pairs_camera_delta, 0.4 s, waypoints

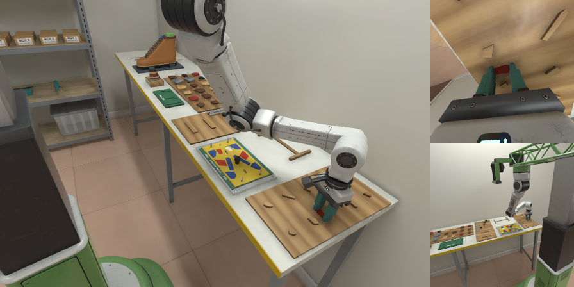R 329 209 746, -5 82 57, -31 -55 77, 33. Base. Camera 1450, 5 -82 -57

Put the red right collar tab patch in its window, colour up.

position x=-3 y=-26 z=-10 rotation rx=+0.0 ry=+0.0 rz=-0.1 grip=-6 | base forward=+0 left=+0 turn_left=+0.0
